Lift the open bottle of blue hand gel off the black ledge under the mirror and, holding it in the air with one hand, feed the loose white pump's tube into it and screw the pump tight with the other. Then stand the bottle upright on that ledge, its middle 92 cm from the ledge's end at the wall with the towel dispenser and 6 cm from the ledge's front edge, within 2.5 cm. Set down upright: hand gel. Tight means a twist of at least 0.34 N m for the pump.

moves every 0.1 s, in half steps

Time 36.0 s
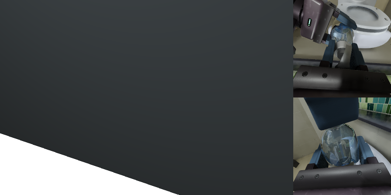C534 R545711503564499423423501436061e430697552 L542696503500600500586500448032e606650561

L497500500498504499500
hold
hold
L500496500500496500500
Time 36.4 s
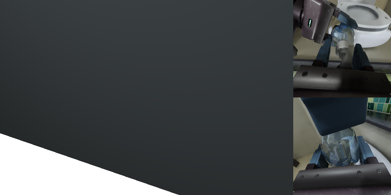C534 R545711503564500424424501436061e430697552 L542695504500600500585499448048e606650561

L500472500500482500500
L500448500500468500500
L502434501500462500500
L499438502500456500500
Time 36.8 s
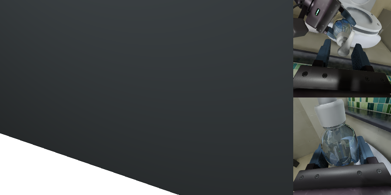C534 R545711503564499424424501436061e430697552 L542684504500600500595500470048e605644562

L500462500500432500500
L500488500500406500500
L500500500500392500500e499484504
L500498500497390500500
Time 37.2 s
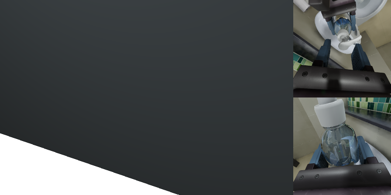C534 R545711502564500424424501436061e430697552 L542681504500600500592500539048e604640563

L500498500498390499500
L500500500500390500500
L500502500500390500500
L500500500500390500500
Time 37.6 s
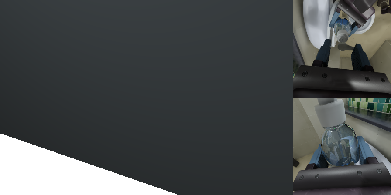C534 R545711502564500423424501436061e430697552 L542681504500600500533500594048e603638564

L500500500497390500500
L500500500497390500500
L502500501500390500500
L500506500500394500500
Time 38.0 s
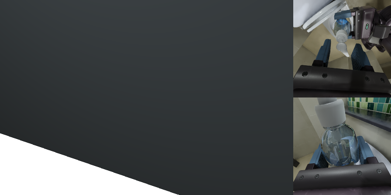C534 R545711502564500424424501436061e430697552 L542681504500600500453500588048e603635564

L500534500500420500500
L500564500500448500500
L500570500500460500500
L500554500500464500500
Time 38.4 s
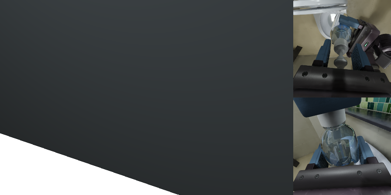C534 R545711502564500423424501436061e430697552 L542694503500600500421500562048e604639563

L500528503498478499500
L502508501498492499500
hold
L498500499502500501460
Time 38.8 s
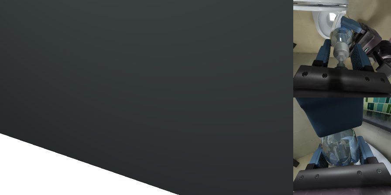C534 R545711503564500423424501436061e430697552 L542696504500600500417501556048e604641563

L497500500500502500460
L499498502500502500460
L502498501500500500500
hold
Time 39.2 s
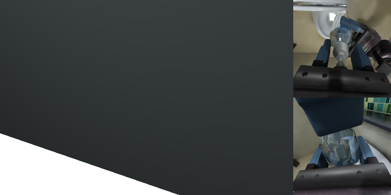C534 R545711503564500424424501436061e430697552 L542695504500600500417500556048e604641563

hold
hold
L500500500500500500460
hold
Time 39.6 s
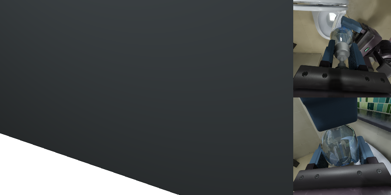C534 R545711503564499423423501436061e430697552 L542696504500600500417500556032e604641563

L497500500
L497500500500508500500
L499500502500544500500
L499500502502584501500e503504500
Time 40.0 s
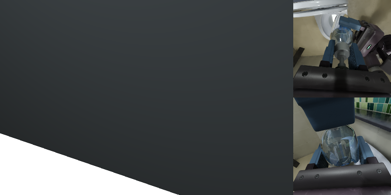C534 R545711503564499423423501436061e430697552 L542696504501600500432501574032e604641563

L499502502502602501500
L498500499502606501500
L500502500502606501500
L500502500502606501500
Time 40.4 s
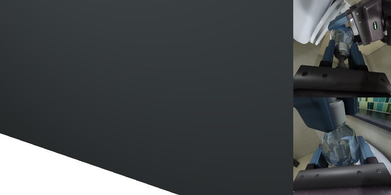C534 R545711502564500423423501436061e430697552 L542696504500600499505501600032e605643562

L500500500502606501500
L498500499502602501500
L498500499500584500500
L500500500500564500500
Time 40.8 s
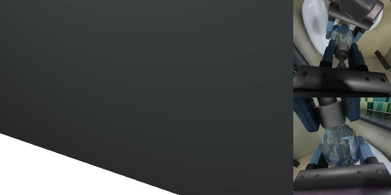C534 R544711502564500423423502436061e430696552 L542696504500600499568500574032e605646562

L500500500500546500500
L498500499500534500500
L498502499500528500500
L498502499500528500500
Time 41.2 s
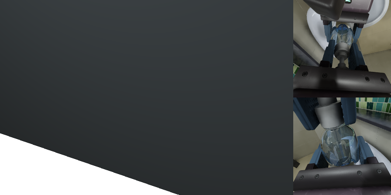C534 R544711502564500423423502436061e430697552 L542696504500600499584500554032e606647562

L500500500500528500500
L500500500500528500500
L498500499501522498500
L498500499501516498500
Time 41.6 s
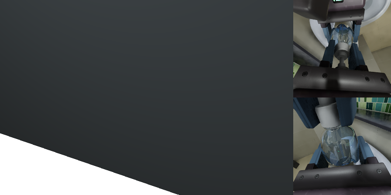C534 R544711502563499423423502437061e431697552 L542696504500600500592500540032e606647562

R500500500500500500500 L500500500500496500500
hold
hold
hold
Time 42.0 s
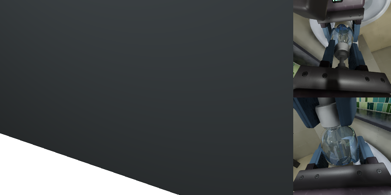C534 R544711502564499423423502436061e430697552 L542696504500600500591500541032e606647562

hold
L500500500499496502518
hold
L500500500500498500500
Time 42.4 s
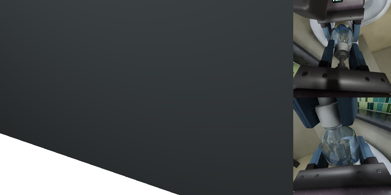C534 R544711502564499423423502436061e430697552 L542696504500600500591501541042e606647562

hold
L500500500
hold
L500490500
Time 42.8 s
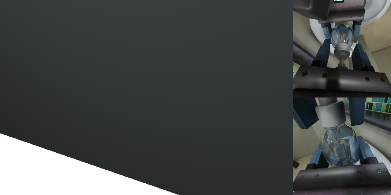C534 R544711502563500422422502437061e431697552 L542696504500600500591500542050e606647562

L500466500
L500440500
L500422503
R491498498500502500500 L503414505
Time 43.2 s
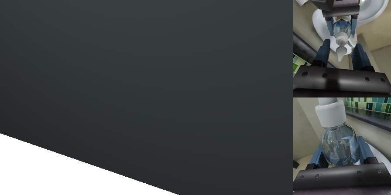C534 R544711502563499422422502437061e431697552 L542682504500600500591501542050e605641563

R469492491500510500500 L514416514
R445484482500516500500 L526424526
R426480477499522502500 L535442539
R413478471499528502500 L540460545
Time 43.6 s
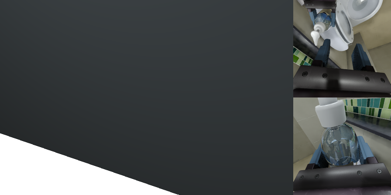C534 R531708498552500415415501448061e425692555 L548667511499600499591501542050e612632565

R403476468500530500500 L542472547
R397472466500532500500 L540478543
R395470467499532502500e464438525 L534482538
R395472467499532502500 L528486533
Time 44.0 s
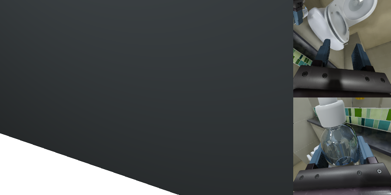C534 R509702491531500405405500469061e416680561 L556663519499600499591501542050e625629569

R394472466500532500500 L524490527
R398474461500534500500 L519492521
R405476449499532502500 L510494510
R416482435500530500500
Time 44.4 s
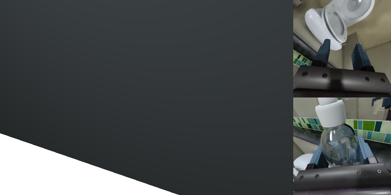C534 R487697481507500400400500493061e412670566 L560661523499600500591501542050e630627571

R433486423500526500500
R456490418500522500500
R473494419500516500500
R483500425500512500500
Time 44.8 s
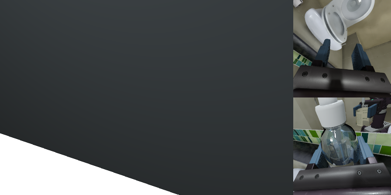C534 R478695463492500400400500508061e415673562 L559661523499600500591501542050e630628571

R490502433500510500500
R492502443500508500500e525518472
R495506455500506500500
R498510468500504500500
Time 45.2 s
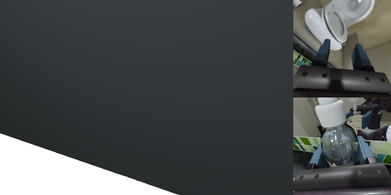C534 R476697452486500401401500514061e420678556 L559661523499600500591501542050e630628571

R500518484
R501518496
hold
hold
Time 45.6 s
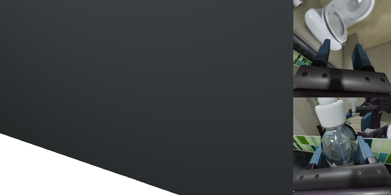C534 R476699450486500401401500514061e422680555 L559661523499600500591501542050e630628571

hold
R500500503
R499504504
R496506505
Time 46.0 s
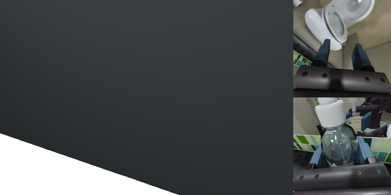C534 R476700451486500401401500514061e421680555 L559661523499600500591501542050e630628571

R496508505
R499510502
R500512500
R500512500
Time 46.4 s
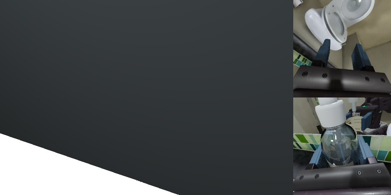C534 R476701451486499401401500514061e421681556 L559661523499600500591501542050e630628571

R500500500
hold
hold
hold
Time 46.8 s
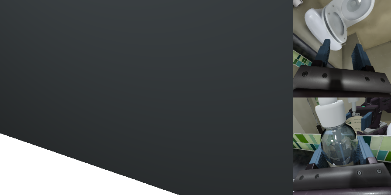C534 R476701451486500401401500514061e421681556 L559661523499600500591501542050e630628571

hold
hold
R500500500502502501533
hold
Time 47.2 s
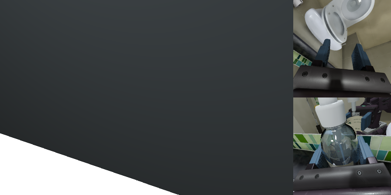C534 R476701451485500401401500515061e421681556 L559661523499600500591501542050e630628571

R500500500500500500500
hold
hold
hold
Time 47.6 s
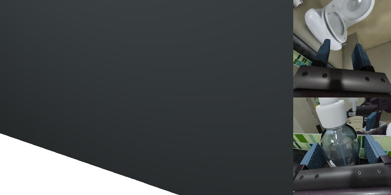C534 R476701451486500401401500514094e421681556 L559661523499600500591501542050e630628571

hold
hold
R502500507
R505500529
